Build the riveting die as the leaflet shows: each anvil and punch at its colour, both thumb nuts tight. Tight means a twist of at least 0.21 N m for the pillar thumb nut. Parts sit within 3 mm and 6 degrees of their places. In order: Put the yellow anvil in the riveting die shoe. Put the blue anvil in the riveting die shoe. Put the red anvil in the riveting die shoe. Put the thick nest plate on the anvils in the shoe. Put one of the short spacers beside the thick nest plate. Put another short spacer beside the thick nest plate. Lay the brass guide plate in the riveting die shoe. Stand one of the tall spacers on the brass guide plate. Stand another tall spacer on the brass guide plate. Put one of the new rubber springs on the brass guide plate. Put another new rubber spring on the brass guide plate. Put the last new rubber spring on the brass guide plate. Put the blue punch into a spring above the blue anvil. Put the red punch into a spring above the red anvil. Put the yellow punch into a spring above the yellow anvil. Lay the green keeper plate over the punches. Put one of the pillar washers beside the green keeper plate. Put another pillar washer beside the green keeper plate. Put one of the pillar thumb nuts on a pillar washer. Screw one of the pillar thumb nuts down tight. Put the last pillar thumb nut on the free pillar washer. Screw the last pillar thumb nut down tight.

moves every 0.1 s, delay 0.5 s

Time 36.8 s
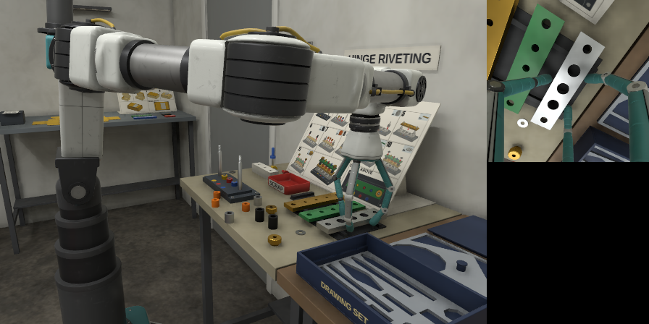C516 R558583431500600501545500411056t500466700i530518700m470518700e502503361

Rt500519496i490488497m510488497
Rt500517496i494488497m507488497
Ri494487497m506487497
hold
Ri495486497m505486497
hold
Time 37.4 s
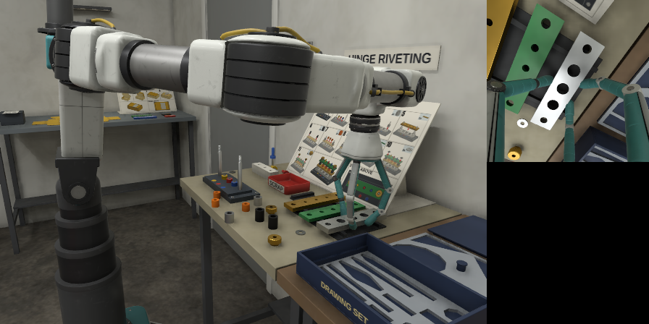C516 R558583431500600501545500411042t500467699i520515698m480515698e502503361

R498496501500501500500
R494489504500504500500i496486497m504486497
R489481509500508500500
R476474520500514500500i497486498m503486498
R464470531500520500500
R454469538500523500500i498486498m502486498
R450469541500524500500
R449469542500525500500e510491514
R449469542500525501500
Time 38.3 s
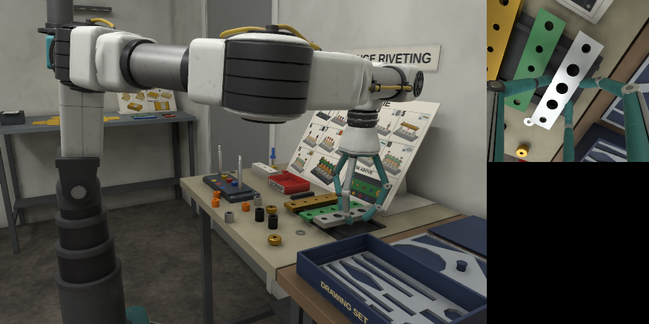C516 R556580433500600501540501408042t500466699i520513698m479514698e502503361

R449469542500525501500
R449469542500525501500
R450469542500525501500
R449470542500525501500
R450469542500525500500
